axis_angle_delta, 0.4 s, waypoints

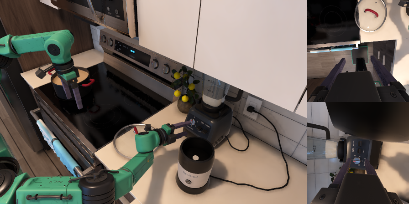R 723 -298 140, 95 -12 -28, -28 0 -96, 44. L 391 12 304, 0 0 -100, 0 -100 0, 80. Camera 151 -705 824, 54 58 -61, 73 -69 -1

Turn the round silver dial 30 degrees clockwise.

right position: 2.2 1.0 -0.4; rotation: -0.33 0.42 -0.85 0.9
left position: -0.1 0.0 0.0; rotation: -0.58 -0.81 -0.02 0.1
